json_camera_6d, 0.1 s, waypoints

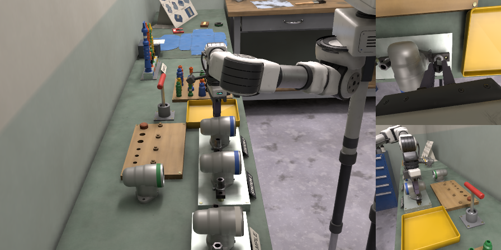R 99 -34 1452, 5 88 47, -13 -46 88, 18. Base. Camera 746, -5 -88 -46
{"arm": {"position": [0.099, -0.034, 1.452], "rotation": [-0.990, 0.103, -0.092, -0.130, -0.463, 0.877], "gripper": 0.018}, "base": [0.000, 0.000, 0.000]}

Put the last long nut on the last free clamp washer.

{"arm": {"position": [0.099, -0.031, 1.454], "rotation": [-0.991, 0.100, -0.089, -0.126, -0.464, 0.877], "gripper": 0.000}, "base": [0.000, 0.000, 0.000]}
